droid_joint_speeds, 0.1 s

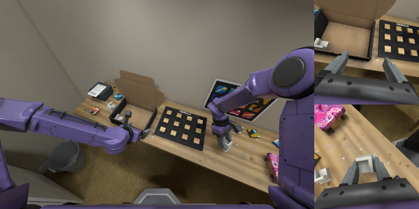R joints 129 8 0 106 129 66 148, 376 -350 77, -46 -34 -82, -59 80 0, 43. L joints 116 40 41 138 10 61 87, 438 95 116, 63 -26 -73, -38 -92 0, 94. Torso joints 769. Base. Head 0 50. Camera 126 0 680, 64 0 -77, 0 -100 0

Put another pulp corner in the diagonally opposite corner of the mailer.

[0.02, 0.00, 0.00, 0.02, 0.00, -0.01, 0.01, 0.58, 0.01, 0.01, -0.01, 0.02, -0.02, 0.01, 0.00, 0.00, 0.000, 0.000, 0.000, 0.00, 0.00, 0.00]
